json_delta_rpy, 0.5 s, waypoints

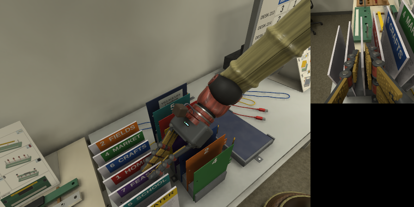R 504 626 229, 7 86 -51, 100 -8 0, 12. Base. Camera 304 688 630, 67 -36 -65, -58 -80 -15

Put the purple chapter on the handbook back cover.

{"arm": {"position": {"x": -0.8, "y": -0.5, "z": 2.1}, "rotation": {"roll": -0.6, "pitch": -0.2, "yaw": 0.0}, "grip": 0.00}, "base": {"forward": -0.1, "left": -0.8, "turn_left": 0.0}}
